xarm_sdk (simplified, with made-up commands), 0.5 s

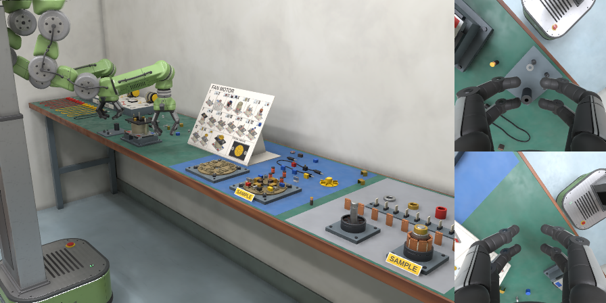R 444 -359 108, -1 0 -100, -78 62 1, 34, tips 19 -25 147, 18 25 147, -18 25 147, -18 -25 147. L 424 129 76, 0 -1 -100, -68 73 0, 27, tips 18 21 131, 18 -21 131, -18 -22 130, -18 21 130. Base. Camera -586 -2053 641, 60 74 -30, 78 -63 -2
right.set_servo_cartesian([443.9, -358.7, 108.3, 179.7, -0.3, -128.5])
right.set_gripper_position(228)
right.move_thumb(18.7, -24.7, 146.8)
right.move_index(18.4, 25.2, 147.1)
right.move_middle(-18.4, 25.2, 146.6)
right.move_ring(-18.4, -24.6, 146.9)
left.set_servo_cartesian([424.3, 129.2, 76.4, -179.9, -0.5, -137.3])
left.set_gripper_position(179)
left.move_thumb(18.4, 21.2, 130.5)
left.move_index(18.4, -21.4, 130.7)
left.move_middle(-18.4, -21.8, 130.3)
left.move_ring(-18.4, 20.9, 130.2)
base.move(0.0, 0.0, 0.0)

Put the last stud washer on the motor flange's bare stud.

right.set_servo_cartesian([443.6, -358.8, 108.3, 179.7, -0.3, -128.5])
right.set_gripper_position(229)
right.move_index(18.4, 24.7, 147.2)
right.move_middle(-18.4, 24.9, 147.3)
right.move_ring(-18.4, -24.7, 146.8)
left.set_servo_cartesian([424.9, 129.1, 62.8, -179.9, -0.4, -137.4])
left.set_gripper_position(180)
left.move_thumb(18.4, 21.3, 130.5)
left.move_index(18.4, -21.0, 130.6)
left.move_middle(-18.4, -21.4, 130.2)
left.move_ring(-18.4, 21.0, 130.1)
base.move(0.0, 0.1, 0.0)
